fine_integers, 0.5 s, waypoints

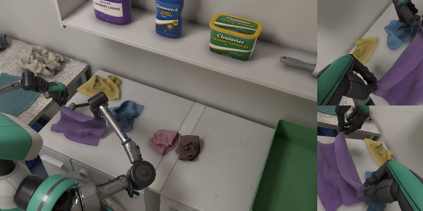R 533 -48 977, 0 0 -100, 75 66 0, 1, tips 15 37 125, 22 53 126, 3 53 127, -13 47 121, -27 49 109. L 531 140 978, 1 -1 -100, -95 31 -1, 0, tips 16 -36 125, 21 -51 126, 8 -50 125, -13 -47 122, -28 -49 109. Base. Camera -224 -719 2066, 62 30 -72, 44 -90 0
53346,-4823,97721,12893,28640,31,105,1488,3655,12519,2209,5265,12637,319,5254,12742,-1260,4689,12149,-2715,4870,10934,53138,14023,97795,-18379,25419,-167,10,1580,-3553,12475,2141,-5127,12596,753,-4999,12548,-1276,-4692,12178,-2789,-4921,10923,0,0,0

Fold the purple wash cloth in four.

53899,-4857,98005,13015,28582,37,0,2074,7896,10209,1807,2686,11338,524,3625,11884,-1260,4682,12149,-2722,4863,10934,53645,13965,98124,-18382,25408,-195,0,2064,-7598,10286,1834,-2701,11365,522,-3946,11929,-1275,-4765,12176,-2792,-4943,10921,1,-22,-1
